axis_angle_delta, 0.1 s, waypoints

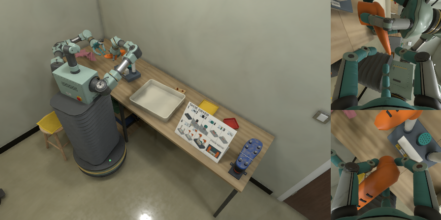R 535 54 256, 22 38 -90, -6 -91 -40, 40, tips 0 -26 145, 25 15 146, -24 15 146. L 468 122 317, -25 -90 -37, 38 -44 81, 48, tips 0 32 147, 28 -16 146, -27 -16 146. Base. Camera -787 -1074 1429, 61 26 -75, 44 -90 5

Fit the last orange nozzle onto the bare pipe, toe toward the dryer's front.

right position: 1.0 -1.6 0.0; rotation: -0.28 -0.12 0.95 0.7; gripper: 2.6; thumb: 0.0 2.7 -1.5; index: -3.4 -2.1 -2.2; middle: 3.4 -1.9 -2.2
left position: -0.5 1.9 -0.8; rotation: 0.44 -0.79 0.43 0.3; gripper: 4.8; thumb: 0.0 0.0 0.0; index: 0.0 0.0 0.0; middle: 0.0 0.0 0.0
base: 0.0 0.0 0.0
